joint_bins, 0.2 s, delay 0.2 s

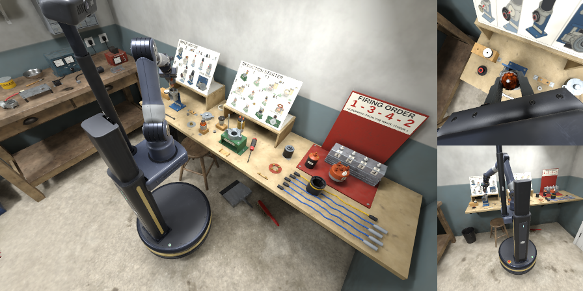R joints -42 27 87 -4 35 6, 472 359 1065, 40 31 -87, 62 -79 0, 34. Torso joints 536. Base. Camera -321 -719 1771, 53 44 -73, 63 -77 0

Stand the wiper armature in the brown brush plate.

128 131 130 128 123 128 1 128 128 128 128
